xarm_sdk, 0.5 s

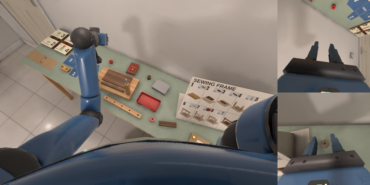R 202 -764 66, 65 -30 -70, -42 -91 0, 46. L 654 113 369, 75 -13 -65, 17 99 0, 36. Base. Camera 93 -8 828, 46 -5 -89, -12 -99 0
right.set_servo_cartesian([201.6, -763.9, 65.8, -179.9, -46.0, -24.8])
right.set_gripper_position(414)
left.set_servo_cartesian([654.0, 113.3, 369.0, 179.7, 49.8, 169.9])
left.set_gripper_position(327)
base.move(0.0, 0.0, 0.0)

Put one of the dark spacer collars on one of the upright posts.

right.set_servo_cartesian([201.6, -761.7, 44.5, -179.9, -45.9, -24.8])
left.set_servo_cartesian([654.6, 113.4, 368.4, 179.7, 49.8, 170.0])
base.move(0.1, -0.1, 0.0)
